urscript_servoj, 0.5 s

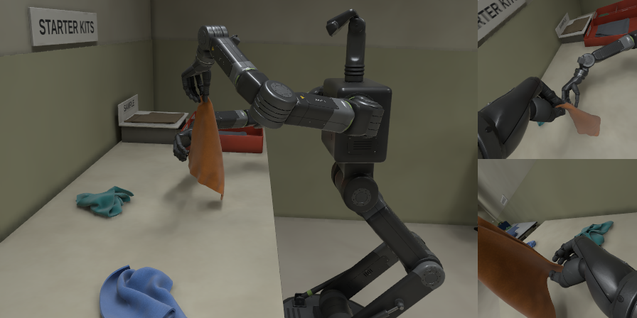R joints 67 29 -67 76 120 -39 16, 556 30 181, -37 84 -40, 92 40 0, 20, tips 15 30 125, 21 64 126, 4 65 125, -13 65 122, -28 67 110. L joints 103 34 -66 84 99 -82 13, 511 83 382, -12 -12 -98, -70 71 0, 0, tips 16 -37 126, 22 -50 126, 4 -52 127, -12 -47 122, -28 -49 109. Torso joints 282. Base. Camera 375 1477 602, 1 -96 -29, -100 -2 4
servoj([1.1667, 0.5112, -1.1719, 1.3242, 2.1007, -0.6787, 0.2787]) # right
rq_move(203) # right
set_thumb([0.015, 0.030, 0.125]) # right
set_index([0.021, 0.064, 0.126]) # right
set_middle([0.004, 0.065, 0.125]) # right
set_ring([-0.013, 0.065, 0.122]) # right
set_little([-0.028, 0.067, 0.110]) # right
servoj([1.8021, 0.5926, -1.1593, 1.4747, 1.7319, -1.4285, 0.2235]) # left
rq_move(255) # left
set_thumb([0.016, -0.037, 0.126]) # left
set_index([0.022, -0.050, 0.126]) # left
set_middle([0.004, -0.052, 0.127]) # left
set_ring([-0.012, -0.047, 0.122]) # left
set_little([-0.028, -0.049, 0.109]) # left
set_torso([0.282])
set_base([0.000, 0.000, 0.0000])

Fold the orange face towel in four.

servoj([1.1678, 0.5126, -1.1702, 1.3228, 2.1022, -0.6820, 0.2776]) # right
rq_move(230) # right
set_thumb([0.015, 0.036, 0.125]) # right
set_index([0.021, 0.059, 0.126]) # right
set_middle([0.004, 0.061, 0.126]) # right
set_ring([-0.013, 0.060, 0.122]) # right
set_little([-0.028, 0.061, 0.110]) # right
set_thumb([0.017, -0.065, 0.115]) # left
set_index([0.020, -0.036, 0.120]) # left
set_middle([0.005, -0.044, 0.123]) # left
